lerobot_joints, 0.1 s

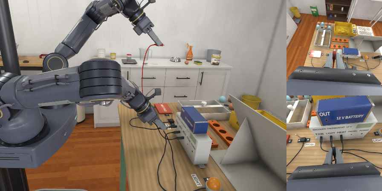R joints 15 67 48 106 52 -59 94, 564 -9 86, 68 11 -72, 15 -99 0, 10. L joints 18 33 77 90 98 -84 67, 528 117 421, 69 10 -72, 14 -99 0, 11. Torso joints 522. Base. Camera 429 -759 524, 5 93 -37, 100 -3 6
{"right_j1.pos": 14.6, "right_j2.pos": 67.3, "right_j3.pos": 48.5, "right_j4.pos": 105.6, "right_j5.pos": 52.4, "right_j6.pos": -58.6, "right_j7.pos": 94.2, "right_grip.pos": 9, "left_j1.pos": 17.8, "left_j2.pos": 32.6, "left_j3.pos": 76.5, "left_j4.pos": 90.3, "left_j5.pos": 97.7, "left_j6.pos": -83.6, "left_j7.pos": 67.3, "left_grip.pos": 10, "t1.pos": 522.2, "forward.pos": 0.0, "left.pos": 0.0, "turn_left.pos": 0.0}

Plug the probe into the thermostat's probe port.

{"right_j1.pos": 20.5, "right_j2.pos": 65.6, "right_j3.pos": 47.1, "right_j4.pos": 103.5, "right_j5.pos": 51.7, "right_j6.pos": -52.1, "right_j7.pos": 89.9, "right_grip.pos": 0, "left_j1.pos": 14.9, "left_j2.pos": 34.0, "left_j3.pos": 76.2, "left_j4.pos": 89.8, "left_j5.pos": 96.6, "left_j6.pos": -85.5, "left_j7.pos": 68.9, "left_grip.pos": 0, "t1.pos": 522.5, "forward.pos": 0.0, "left.pos": 0.0, "turn_left.pos": 0.0}
